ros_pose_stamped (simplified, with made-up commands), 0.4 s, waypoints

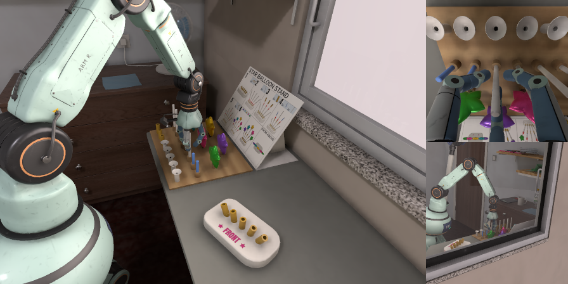R 455 26 85, 0 0 -100, 87 49 0, 25, tips 0 -20 147, 17 10 147, -18 10 147. Base. Camera -148 -546 652, 66 51 -56, 62 -78 3
pose: {position: {x: 0.4553, y: 0.0258, z: 0.0846}, orientation: {x: -0.505, y: -0.863, z: -0.001, w: 0.002}}
gripper: {position: 0.0248}
thumb: {thumb_x: 0.0000, thumb_y: -0.0205, thumb_z: 0.1468}
index: {index_x: 0.0175, index_y: 0.0104, index_z: 0.1466}
middle: {middle_x: -0.0175, middle_y: 0.0103, middle_z: 0.1466}
base: {forward: 0.0000, left: 0.0000, turn_left: 0.000}

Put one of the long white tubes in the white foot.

pose: {position: {x: 0.4554, y: 0.0259, z: 0.0849}, orientation: {x: -0.505, y: -0.863, z: -0.002, w: 0.002}}
gripper: {position: 0.0119}
thumb: {thumb_x: 0.0000, thumb_y: -0.0131, thumb_z: 0.1468}
index: {index_x: 0.0115, index_y: 0.0063, index_z: 0.1467}
middle: {middle_x: -0.0115, middle_y: 0.0062, middle_z: 0.1467}
base: {forward: -0.0001, left: 0.0000, turn_left: 0.000}
